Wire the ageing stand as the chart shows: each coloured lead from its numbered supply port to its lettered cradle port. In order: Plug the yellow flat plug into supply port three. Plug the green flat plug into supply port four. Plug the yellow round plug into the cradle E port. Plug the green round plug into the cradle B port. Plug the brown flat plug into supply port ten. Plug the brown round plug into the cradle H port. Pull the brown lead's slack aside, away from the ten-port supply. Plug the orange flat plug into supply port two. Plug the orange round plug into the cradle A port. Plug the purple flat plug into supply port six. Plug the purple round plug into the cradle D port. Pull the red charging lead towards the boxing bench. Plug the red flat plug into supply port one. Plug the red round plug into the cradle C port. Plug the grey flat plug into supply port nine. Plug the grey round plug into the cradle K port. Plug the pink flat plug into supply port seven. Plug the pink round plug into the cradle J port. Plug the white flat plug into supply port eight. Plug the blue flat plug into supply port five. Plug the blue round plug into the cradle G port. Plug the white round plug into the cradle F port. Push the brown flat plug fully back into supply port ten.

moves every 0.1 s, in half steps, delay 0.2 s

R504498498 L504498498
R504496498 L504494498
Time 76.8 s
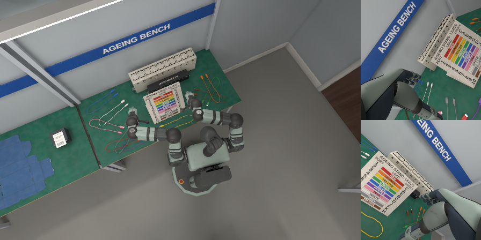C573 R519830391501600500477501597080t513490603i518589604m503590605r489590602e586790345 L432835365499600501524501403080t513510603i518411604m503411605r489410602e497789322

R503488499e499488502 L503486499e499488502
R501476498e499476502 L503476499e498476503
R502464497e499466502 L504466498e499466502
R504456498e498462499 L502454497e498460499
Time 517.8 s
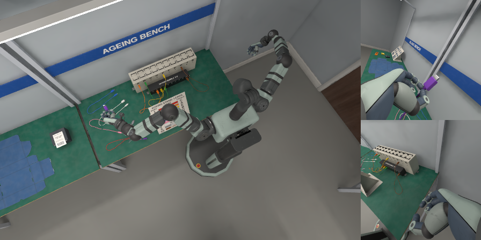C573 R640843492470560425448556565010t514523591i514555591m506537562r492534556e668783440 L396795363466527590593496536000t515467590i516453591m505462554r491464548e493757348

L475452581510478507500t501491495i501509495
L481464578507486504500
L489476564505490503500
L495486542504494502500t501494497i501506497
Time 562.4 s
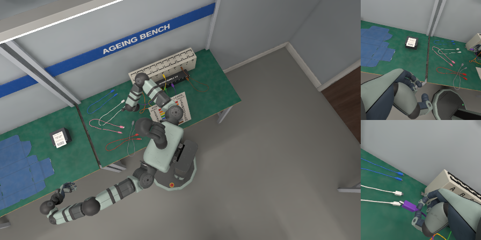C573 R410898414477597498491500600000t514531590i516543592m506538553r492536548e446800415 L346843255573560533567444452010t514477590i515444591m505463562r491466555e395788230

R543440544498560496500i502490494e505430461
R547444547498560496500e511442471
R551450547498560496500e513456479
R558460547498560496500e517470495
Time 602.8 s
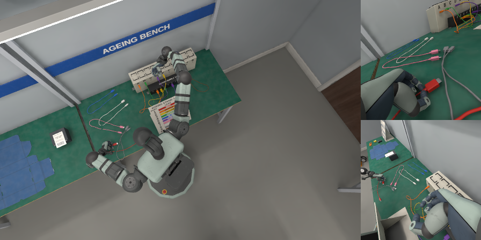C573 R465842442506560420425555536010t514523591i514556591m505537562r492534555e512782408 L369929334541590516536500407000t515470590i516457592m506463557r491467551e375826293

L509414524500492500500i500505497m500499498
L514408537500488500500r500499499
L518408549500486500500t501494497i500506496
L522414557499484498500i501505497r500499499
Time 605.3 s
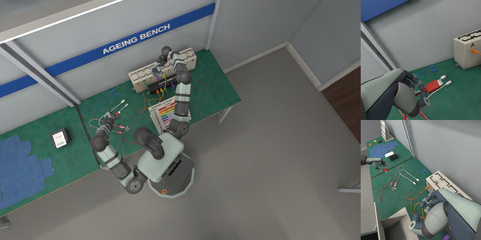C573 R465841442505560420425555536010t514523591i514556591m505537562r492534555e512782408 L384875380531590532572500431000t514470591i517457592m506462554r491464547e400776307

L493498488 B500496497
L493498488 B500496497
L492498486500498500500 B500496496
L489498483 B500495496
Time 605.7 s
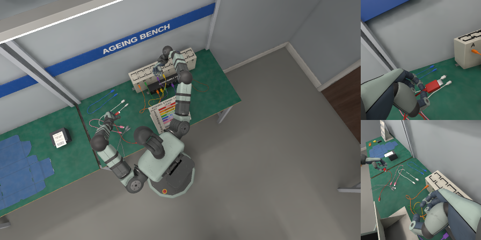C573 R467841443505560420425555537010t514523591i514556591m505537562r492534555e513782409 L383875380531590532572500431000t514470591i517457592m506462554r491464547e400775308

L487498480500498500500 B500494496
L486498480 B500494495
L486498480500498500500 B500494494
L484498477 B500493494
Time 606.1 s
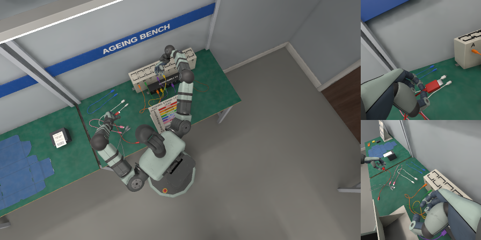C573 R470841446504560420426555538010t514523591i514556591m505537562r492534555e517782411 L383874380531590532572500431000t514470591i517457592m506462554r491464547e400774309

L482498476500498500500 B500492494
L482498476500496500500 B500492494
L481498474 B500491493
L478498471500498500500 B499491492
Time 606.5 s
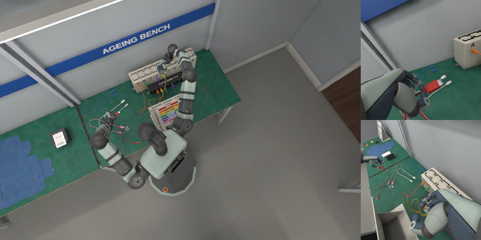C573 R475841448502560420427555539010t514523591i514556591m505537562r492534555e521782413 L383874380531590532572500431000t514470591i517457592m506462554r491464547e400774311

L477498470500496500500 B499490492
L478498469 B500490492
L476498467500496500500 B500489492
L473500467 B500489491
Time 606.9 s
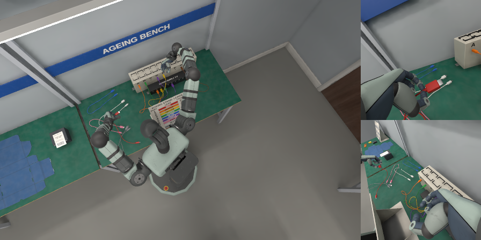C573 R481842451501560420427555541010t514523591i514556591m505537562r492534555e526782414 L383874380531590532572500431000t514470591i517457592m506462554r491464547e400773312

L475500466500496500500 B500489490
L473498462 B500488490
L472498461500496500500 B500487490
L471498461501494499500 B500487490
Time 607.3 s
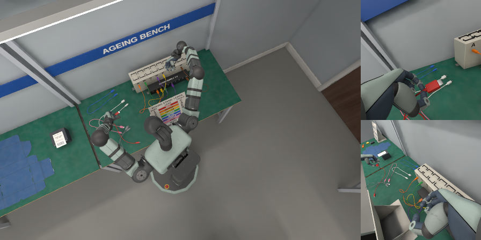C573 R489842455498560420429555543010t514523590i514556591m505537562r492534555e532782417 L383875380531590532572500431000t514470591i517457592m506462554r491464547e401772314

L471498461 B500487489
L469498460501496501500 B499487489
L467498459501494501500 B499486489
L469498458500494500500 B500486489
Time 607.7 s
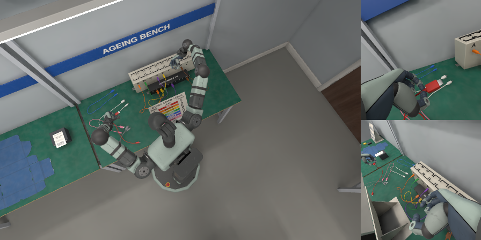C573 R499842460495560420430555545010t514523591i514556591m505537562r492534555e542782420 L383874380531589532572500431000t514470591i517457592m506462554r491464547e401772316

L468498458 B500485488
L465498456500496500500 B500485488
L464498456500494500500 B500485488
L465498455500494500500 B500485487
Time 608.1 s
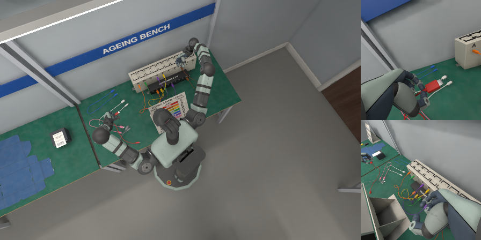C573 R509841464493560420432555548010t514523591i514556591m505537562r492534555e551782423 L383874380531590532572500431000t514470591i517457592m506462554r491464547e402771317

L465498452500494500500 B499484487
L463498451500496500500 B499484487
L465500452500496500500 B500484487
L463498453500494500500 B500483487
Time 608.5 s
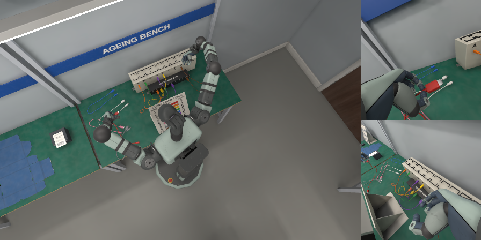C573 R519842468490560420434556550010t514523591i514556591m505537562r492534555e558782425 L383874380530590532573500432000t514470591i517457592m506462554r491464547e404771318

L461498453500494500500 B500483487
L462498451502494501500 B500484486
L460498451502494501500 B499483486
L461498449500494500500 B499483486
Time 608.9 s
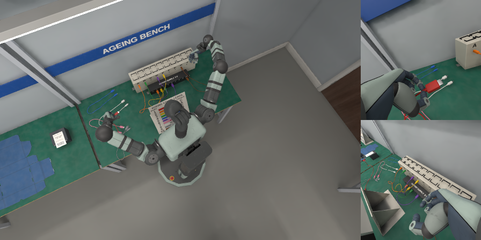C573 R531842472487560421436555553010t514523591i514556591m505537562r492534555e569782428 L383874379531590532573499431000t514470591i517457592m506462554r491464547e406772320

L463498449500494500500 B500483486
L462500450500494500500 B500483486
L459500451500494500500 B500483486
L460498450500494500500 B500483486
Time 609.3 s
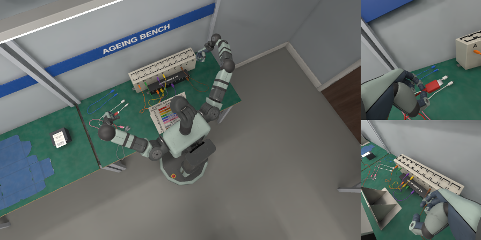C573 R546841476483560422438555556010t514523591i514556591m505537562r492534555e582782431 L383874379530590532573500432000t514470591i517457592m506462554r491464547e410773322

L462498449500494500500 B499482486
L461498450500494500500 B499482486
L462498449500494500500 B500483486
L463498450500494500500 B500483486
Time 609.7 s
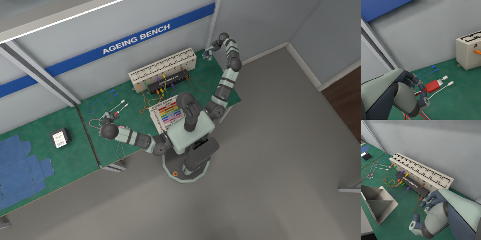C573 R557842479480560422441556558010t514523591i514556591m505537562r492534555e591782432 L383874379530590532573500432000t514470591i517457592m506462554r491464547e413773323

L460500451500494500500 B500483486
L462500451500494500500 B500483487
L461498451502496501500 B499483487
L462498450502496501500 B499483486
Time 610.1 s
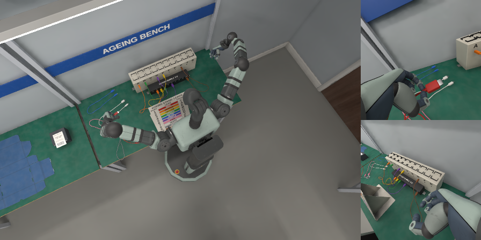C573 R572841482476560424444555561010t514523591i514556591m505537562r492534555e604783433 L382874379530590532573500432000t514470591i517457592m506462554r491464547e418776326

L464498450500494500500 B500483486
L464498453500494500500 B500484487
L463500455500494500500 B500484487
L463500454500494500500 B500484487
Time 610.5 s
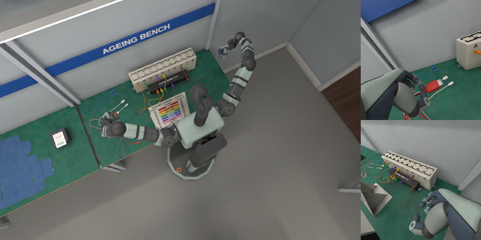C573 R585841484473560425446555564010t514523591i514556591m505537562r492534555e615782434 L383874378530590532573500432000t514470591i517457592m506462554r491464547e423778328

L466498453500494500500 B499484487
L465498453500494500500 B499484487
L467498453500494500500 B500484487
L468498456502496501500 B500485488
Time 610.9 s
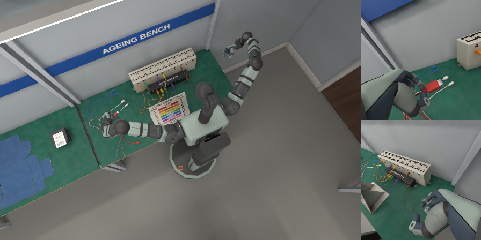C573 R597841485470560426449556566010t514523591i514556591m505537562r492534555e625782434 L382875378530590532573500432000t514470591i517457592m506462554r491464547e428781331

L467498458500496500500 B500485488
L467500456500494500500 B500486488
L468498458500494500500 B500486488
L470498459500496500500 B499486489
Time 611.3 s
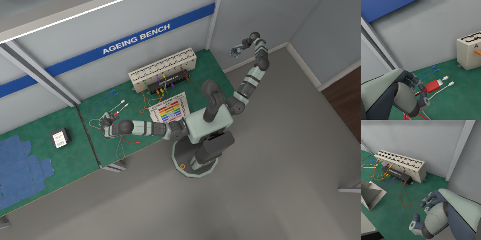C573 R607841486467560427451555567010t514523591i514556591m505537562r492534555e633783434 L382874378531590532573500432000t514470591i517457592m506462554r491464547e431784332

L471498460499496502500 B499486489
L473498461499494502500 B500487489
L472498463 B500487490
L471500465502496501500 B500488490
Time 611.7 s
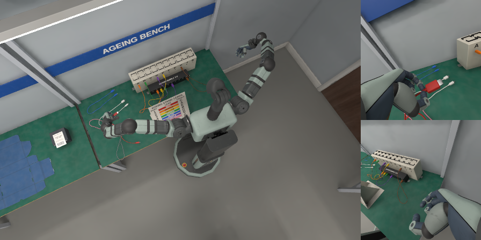C573 R618841486465560428453555569010t514523591i514556591m505537562r492534555e642783433 L382875378530590532573500432000t514470591i517457592m506462554r491464547e435788334

L475500465502496501500 B500488490
L477498466500496500500 B500488491
L476496466500496500500 B500489492
L478498467500496500500 B500490491
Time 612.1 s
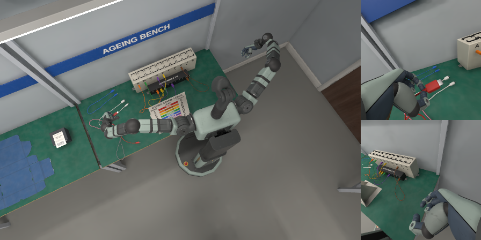C573 R628841486462560429456556570010t514523591i514556591m505537562r492534555e650783433 L382875378530590533573500432000t514470591i517457592m506462554r491464547e439792335

L479500469500496500500 B499490491
L480498472500496500500 B499490492
L480498472 B500491493
L481498475500498500500 B500491493
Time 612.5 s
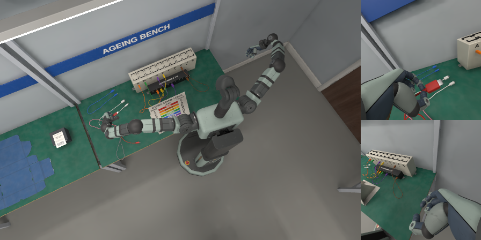C573 R636841486461560430458555572010t514523591i514556591m505537562r492534555e657783432 L382875378530590533574500432000t514470591i517457592m506462554r491464547e442797336

L482498477500496500500 B500492493
L484498476 B500492494
L486498477 B500493495
L487498479500498500500 B500493495
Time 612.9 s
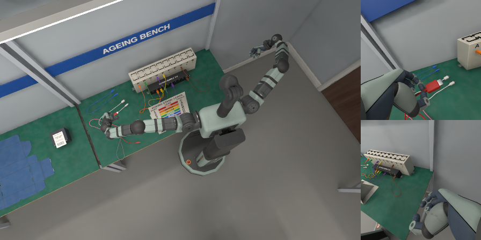C573 R644841486459560431459555573010t514523591i514556591m505537562r492534555e663783431 L382874378530590533574500432000t514470591i517457592m506462554r491464547e446803337

L489498482 B500494495
L491498483500498500500 B500495495
L490498485 B500495496
L492498485499498502500 B500496497
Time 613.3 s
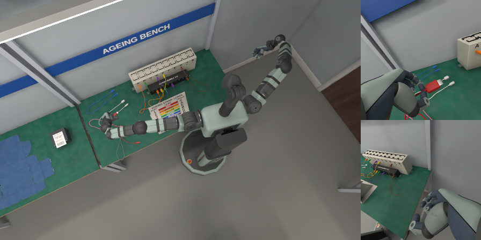C573 R648841485458560432460555573010t514523591i514556591m505537562r492534555e666783431 L383874378531590532573500432000t514470591i517457592m506462554r491464547e448806337

L493498488 B500496497
L494498490502498501500 B500497497
L496500491 B500497498
L498498493
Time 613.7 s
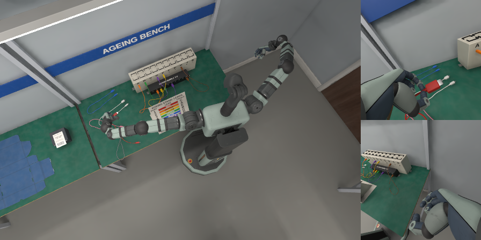C573 R652841485457560432461555574010t514523591i514556591m505537562r492534555e670783430 L382875378530590532573500432000t514470591i517457592m506462554r491464547e450810338

L500496494 B500499499
L500498494
hold
hold
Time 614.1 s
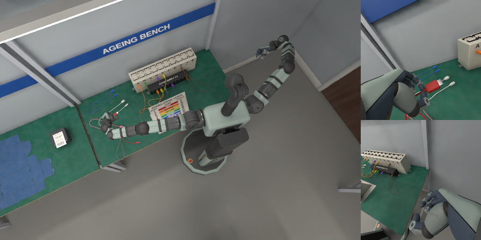C573 R653841485457560433462555574010t514523591i514556591m505537562r492534555e670783430 L383874378530590533574500432000t514470591i517457592m506462554r491464547e450812338

hold
hold
hold
L515494523500498500500
L529492552500496500500e499436543
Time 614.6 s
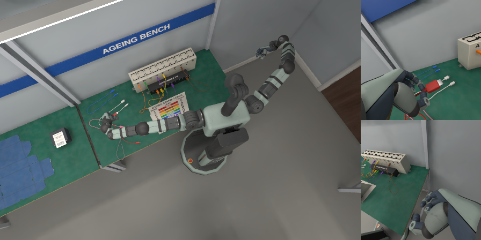C573 R653841485457560433462555574010t514523591i514556591m505537562r492534555e670783430 L382875377530589533574500432000t514470591i517457592m506462554r491464547e450812338

L546488573500492500500e507412574
L559486587500484500500
L571484588500476500500i500506496
L581486582500468500500
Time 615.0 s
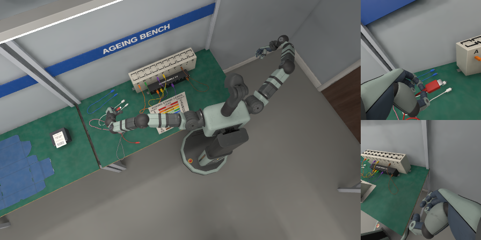C573 R653841485457560433462555574010t514523591i514556591m505537562r492534555e670783430 L389873390528590534577500436000t514470591i517457592m506462554r491464547e450800347

L587488576498460499500i500505497e561410595
L593492571498452499500t501493497i501506496m500500499
L598502566498446499500t502492496i502507495
L602510559496444499500t502491496i502508495
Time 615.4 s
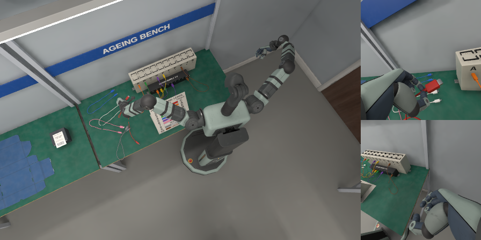C573 R653841485457560433462555574010t514523591i514556591m505537562r492534555e670783430 L406870409517590540592500460000t514470591i516457592m506462554r491464547e460778367

L600518550496444501500t502490495i502509494
L594528542498442501500t502489494i502510493
L591544537498442501500
L588558534496444499500
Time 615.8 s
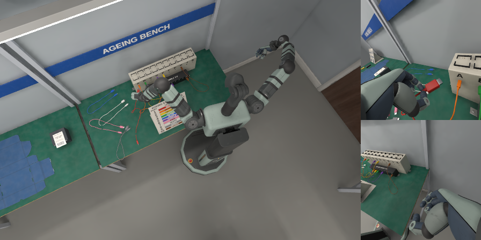C573 R653841485457560433462555574010t514523591i514556591m505537562r492534555e670783430 L427872422499591542600501501000t514469591i516457592m506462553r491464547e479767389

L579574530498450499500
L568588523499458502500t502490495i502509494
L554600515500470500500t502491496
L543606510500480500500t501492497i501507496
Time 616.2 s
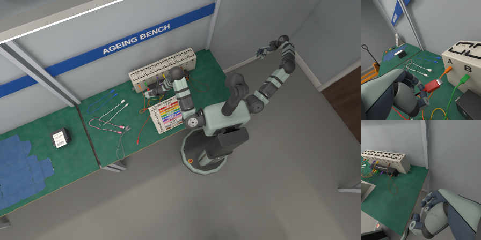C573 R654842485457560433462555574010t514523591i514556591m505537562r492534555e670782430 L447889431481591537591502542000t514469591i516457592m506462553r491464547e502783416

L529604506500486500500t501495497i501505497
L521596506501492498500
L514580502501496498500
L508560500500496500500
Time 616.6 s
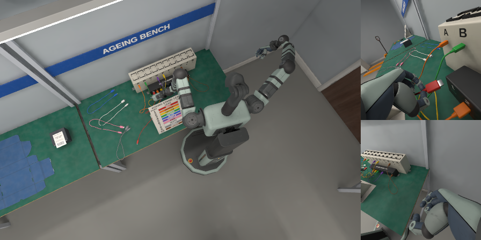C573 R653841485457560433462555574010t514523591i514556591m505537562r492534555e670782430 L454912434477591534585501552000t514470591i516457592m506462553r491464547e505805424

L502532499
L499510498
L499500498
hold
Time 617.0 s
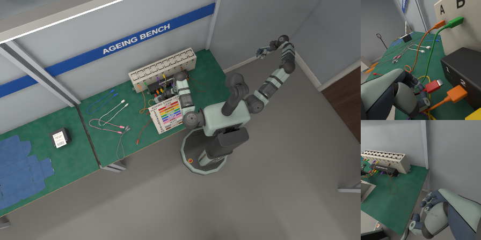C573 R653842485457560433462555574010t514523591i514556591m505537562r492534555e670782430 L455920434477591534584502554000t514470591i516457592m506462553r491464547e505813425

hold
hold
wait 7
L495498503500496492500
L492498506500494485500
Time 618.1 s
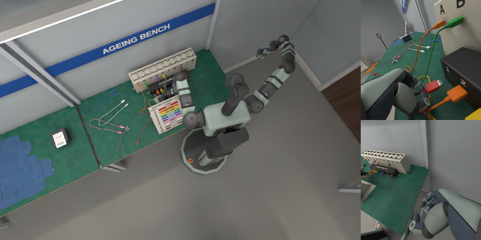C573 R653842485457560433462555574010t514523590i514556591m505537562r492534555e670782430 L455920434477591534584502554000t514470591i516457592m506462553r491464547e505814425

L490500508499490479500
L490500508500488477500
L492498508500492484500
L494498507
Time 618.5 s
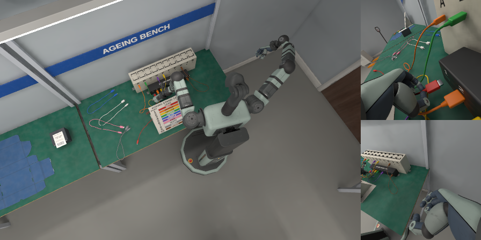C573 R653842485457560433462555574010t514523591i514556591m505537562r492534555e670782430 L454920436487594532580490560000t514470591i516457592m506462553r491464547e498809422

hold
hold
hold
L499500498
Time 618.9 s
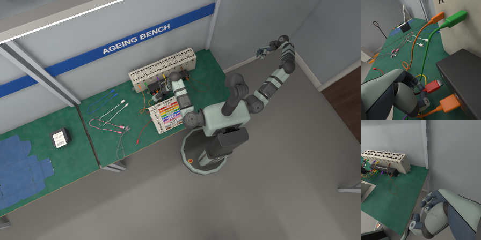C573 R653842485457560433462555574010t514523591i514556591m505537562r492534555e671782430 L453920437490594532579488561000t514470591i516457592m506462553r491464547e497808422

hold
hold
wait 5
L498500501
L497500503
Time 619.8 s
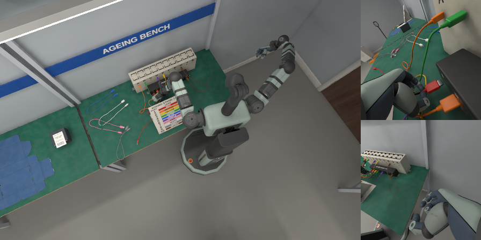C573 R653842485457560433462555574010t514523591i514556591m505537562r492534555e670782430 L453920437490594532579488560000t514470591i516457592m506462553r491464547e497808422

L496500505
L496500507
L494498509
L493498511
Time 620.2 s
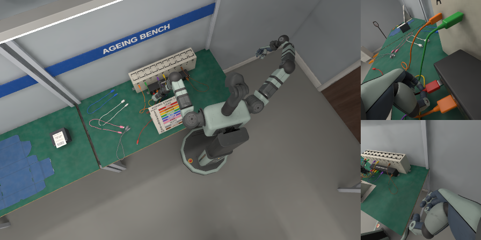C573 R653842485457560433462555574010t514523591i514556591m505537562r492534555e670782430 L453920438490594532579488560000t514470591i516457592m506462553r491464547e497809422

L491498516t502493497i501506496
L490498522t503492497i502507496
L489498526t504491496i502508495
L488498528t504490496i502509495
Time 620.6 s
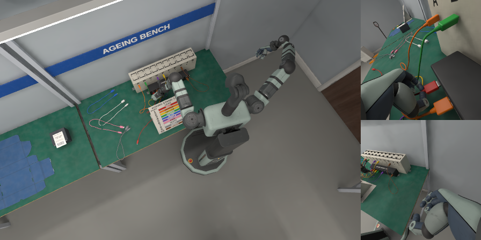C573 R653841485457560433461555574010t514523591i514556591m505537562r492534555e670782430 L452920440490594532578488561000t512470590i516457591m506462553r491464547e497810422

L489498524t504490495i502510494
L493496519t504490495
L495496509504500501500
L500498500e508494502
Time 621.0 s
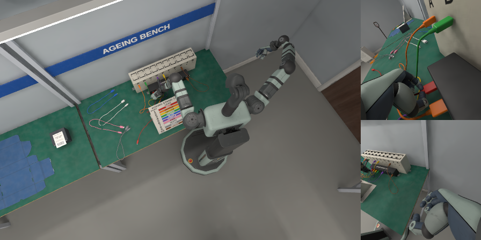C573 R654841484457560433461555574010t514523590i514556591m505537562r492534555e670783430 L451920441490595531578488561000t511469590i516456592m506462553r491464547e497811422

L502498494
L503498488
hold
Lt503491495i502509494
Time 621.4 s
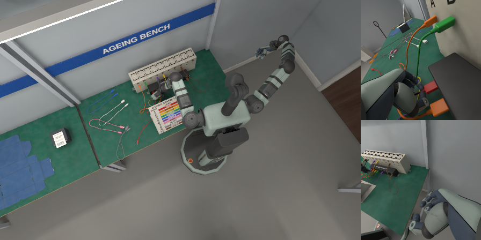C573 R653842485457560432462556574010t514523591i514556591m505537562r492534555e670782430 L452920441490594532578488561000t512469590i516456592m506462553r491464547e498810422

Lt503490495i502510494
Lt503489494
hold
Li502510493
hold
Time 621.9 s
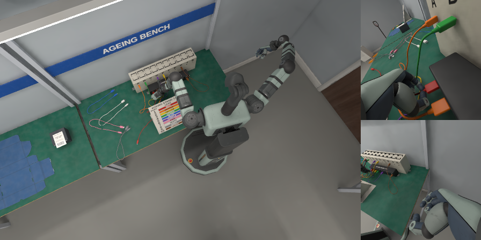C573 R653842485457560433462555574010t514523591i514556591m505537562r492534555e671782430 L452920441490594533578488561000t513469591i516457592m506462553r491464547e498809422

hold
Lt503491495i502508494m500500501
Lt502497497i500500497m500501504r500501503
Lt502505500i499491499m499501507r500501504
L500500492t501507500i498488500m499501505r500503506
Lt500508500i498488501r500501506
Lt500505500i499494501m500500502
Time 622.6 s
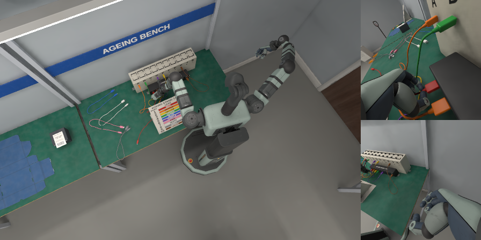C573 R653842485457560433462555574010t514523591i514556591m505537562r492534555e671782430 L452920440490594532578488561000t515471590i516453590m505463558r491465550e498809422

Lt500502500
Li500501500m500500503
L499486496501504498500t500499500i500501500
L501460490502510499500
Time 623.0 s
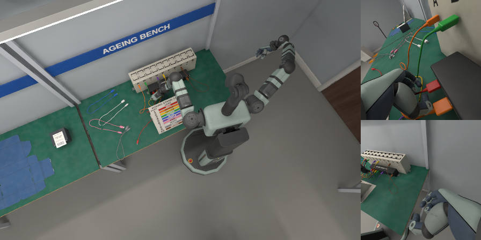C573 R653842485457560433462555574010t514523591i514556591m505537562r492534555e670782430 L452920440490594532578488561010t514477590i514444592m505464560r491466555e498809422

L497434487505520497500
L496416484508536494500
L494410484511548491500
L492412485509554488500
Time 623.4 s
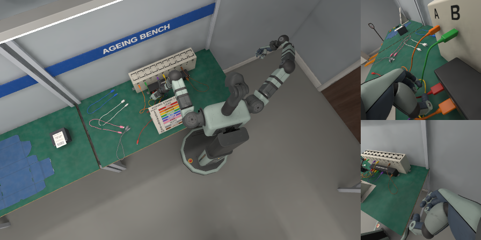C573 R653842485457560432462556574010t514523591i514556591m505537562r492534555e671782430 L452912439494594534583486554009t514476590i514445592m505464562r491466555e497800420

L489420487509558488500
L489426489508558488500e456430426
L488430491506558485500e459442422
L489432493506560485500
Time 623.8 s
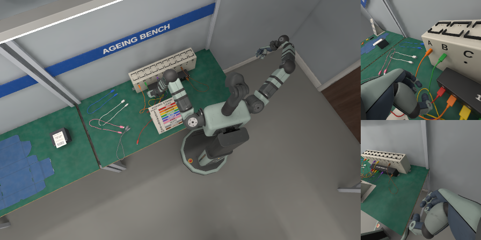C573 R653841485457560432461555574010t514523591i514556591m505537562r492534555e670782430 L451891435519590539596475511009t514476590i514445592m505464562r491466555e486775403

L489434493504560486500
L490436491502560486500
L489438493500560485500
L489440493498560485500
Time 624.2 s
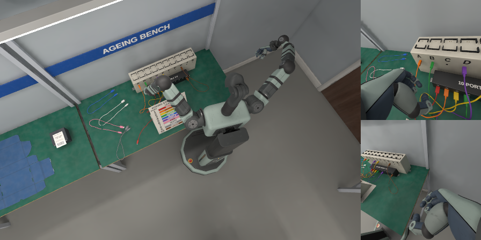C573 R653841485457560432462555574010t514523591i514556591m505537562r492534555e671783430 L450876434543586527588466468009t514476590i514445592m505464562r491466555e479766387

L489440493498558485500
L491440494496558484500
L491440494494558486500
L491442494493558488500
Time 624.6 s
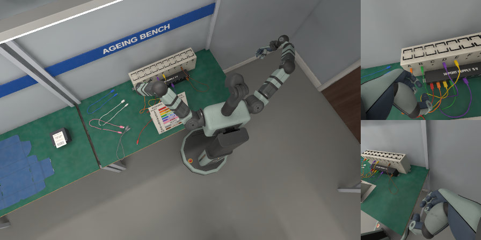C573 R653841485457560433462555574010t514523591i514556591m505537562r492534555e671783430 L448863432560580502561456434009t514476590i514445592m505464562r491466555e474766381

L491444494492556490500
L491444494492552490500
L492452492492542492500
L494462492493530494500
